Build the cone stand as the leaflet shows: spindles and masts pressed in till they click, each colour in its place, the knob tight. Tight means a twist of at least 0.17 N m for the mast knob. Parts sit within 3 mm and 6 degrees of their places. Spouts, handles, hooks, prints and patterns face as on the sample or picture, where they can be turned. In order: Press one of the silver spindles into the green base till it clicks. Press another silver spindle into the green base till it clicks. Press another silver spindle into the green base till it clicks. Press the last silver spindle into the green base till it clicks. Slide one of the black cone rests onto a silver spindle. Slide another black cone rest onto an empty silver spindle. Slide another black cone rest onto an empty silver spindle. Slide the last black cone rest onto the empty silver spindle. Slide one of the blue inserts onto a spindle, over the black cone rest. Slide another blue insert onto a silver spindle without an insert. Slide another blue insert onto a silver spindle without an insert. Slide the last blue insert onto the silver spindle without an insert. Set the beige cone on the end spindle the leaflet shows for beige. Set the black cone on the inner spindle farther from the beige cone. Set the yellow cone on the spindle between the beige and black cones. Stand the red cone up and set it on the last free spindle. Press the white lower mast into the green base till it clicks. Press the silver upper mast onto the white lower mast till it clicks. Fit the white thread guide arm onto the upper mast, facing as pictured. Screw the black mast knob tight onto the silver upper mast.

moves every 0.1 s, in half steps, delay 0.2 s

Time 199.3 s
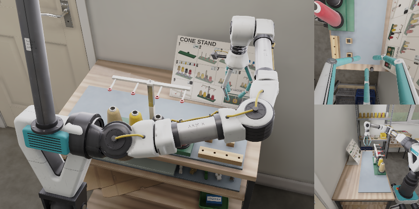C542 R569734516499600499572501570045t500471699i525515700m475515700e560680429

R612584499501524499500
R603590499500524497500
R586598499
R564600499
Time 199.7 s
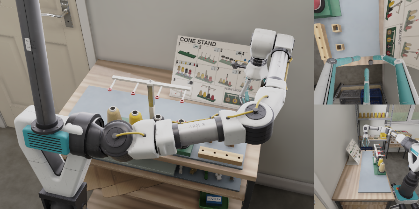C542 R588748516499600499580501560045t500471699i525515700m475515700e561683431

R537588497
R517568497503502497500
R504540499
hold
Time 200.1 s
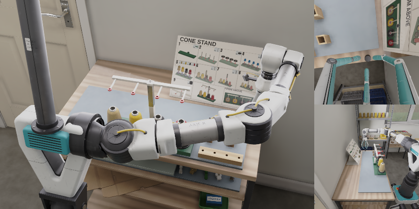C542 R596763516499600499583501556045t500471699i525515700m475515700e561687434

hold
hold
hold
R499508499t500503500i496498499m503498499
